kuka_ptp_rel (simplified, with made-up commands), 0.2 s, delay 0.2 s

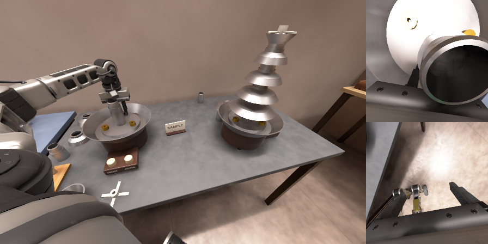R joints 128 66 -111 109 -71 98 -138, 387 -309 254, 0 0 -100, 0 -100 0, 110. L joints 66 84 -61 80 -94 95 -138, 382 560 134, -1 1 -100, -73 69 1, 29. Torso joints 300. Base. Head 31 38. Camera 113 45 466, 67 41 -61, 52 -85 0

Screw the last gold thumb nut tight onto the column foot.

R: PTP_REL {A1 -0.03, A2 -0.04, A3 -0.01, A4 -0.06, A5 -0.01, A6 -0.02, A7 -0.03}
L: PTP_REL {A1 -0.28, A2 -0.17, A3 0.38, A4 -0.40, A5 -0.14, A6 0.37, A7 11.88}
L: GRIP(28.6)
